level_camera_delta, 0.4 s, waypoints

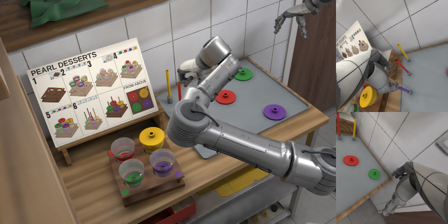R 456 865 1378, 0 100 0, -80 0 60, 104, tips 9 -10 133, 25 112 135, 6 113 135, -11 113 131. L 20 896 1104, -1 100 0, 85 0 -53, 22, tips 14 -24 134, 17 -78 135, 7 -47 81, -11 -43 72. Base. Camera 1112, -5 68 73, 100 8 0

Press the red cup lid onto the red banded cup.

R501500500r500500500 L609517614500500500499t500500500i500500499m500500500r500500500 B500500500
